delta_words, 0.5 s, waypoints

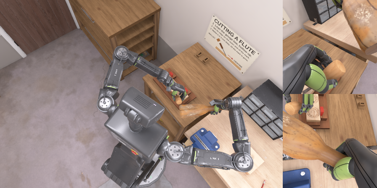R 419 1226 428, -13 92 -38, -2 38 92, 0, tips 14 46 120, 21 44 123, 4 44 123, -12 47 122, -27 47 108. L 227 1294 551, 6 90 -43, -100 2 -9, 32, tips 11 -20 124, 21 -67 126, 5 -67 125, -12 -65 121, -27 -62 109. Base. Camera 2278, -2 91 42, 100 2 0

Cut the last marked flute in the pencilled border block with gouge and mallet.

R right 4 up 12 near 12 tipnear 1 ccw 3 tipleft 2t514535477i496469477m501490494l500499500 L left 1 down 2 away 3 tipaway 0 close 15t508459485i500522492m499510497r500505498l500499500 B500500500
